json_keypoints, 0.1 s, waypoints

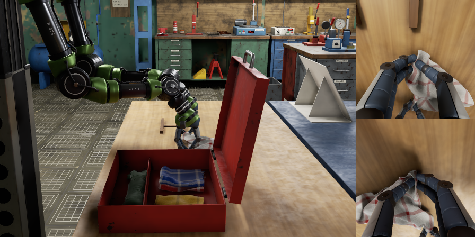R 558 -40 18, 1 0 -100, -99 15 -1, 1, tips 0 -10 147, 12 9 147, -12 7 148. L 559 134 25, 0 0 -100, 100 -3 0, 0, tips 0 7 145, 12 -6 147, -12 -4 147. Base. Camera 527 -1522 545, 0 96 -27, 100 0 0
{"right": {"points": [556.7, -40.0, 137.9, 568.0, -41.9, 18.0, 547.4, -38.8, 17.8], "thumb": [0.0, -10.1, 146.6], "index": [11.5, 8.6, 147.3], "middle": [-11.5, 7.1, 147.7]}, "left": {"points": [558.1, 133.9, 145.2, 568.7, 133.8, 25.3, 548.7, 134.3, 25.2], "thumb": [0.0, 7.5, 145.5], "index": [11.5, -5.8, 147.1], "middle": [-11.5, -4.4, 147.0]}, "base": [0.0, 0.0, 0.000]}

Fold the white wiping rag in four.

{"right": {"points": [554.8, -42.4, 149.1, 565.0, -43.6, 29.1, 545.2, -40.5, 29.1], "thumb": [0.0, 11.0, 136.6], "index": [11.5, -6.3, 140.5], "middle": [-11.5, -9.0, 140.9]}, "left": {"points": [555.6, 135.3, 155.4, 566.2, 135.2, 35.5, 546.2, 135.7, 35.4], "thumb": [0.0, -9.4, 136.9], "index": [11.5, 8.4, 140.4], "middle": [-11.5, 9.0, 140.5]}, "base": [-0.1, 0.2, 0.001]}
